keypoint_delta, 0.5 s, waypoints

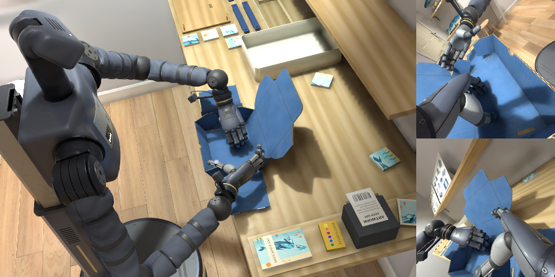R -65 1145 933, -26 14 96, 96 -1 26, 96, tips 15 -36 106, 21 129 107, 4 130 108, -12 131 103, -31 125 83. L -75 1232 1066, 9 100 1, -23 1 97, 55, tips 15 -12 125, 21 -81 126, 4 -82 126, -13 -83 121, -27 -84 109. Base. Camera 2030, -10 75 66, 99 13 0

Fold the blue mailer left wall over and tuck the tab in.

R469517491493519490488493503t500500500i500500500m500500500r499499501l500500500 L500512502501501494498501503t501496499i500495500r500500501l500500501 B500500500
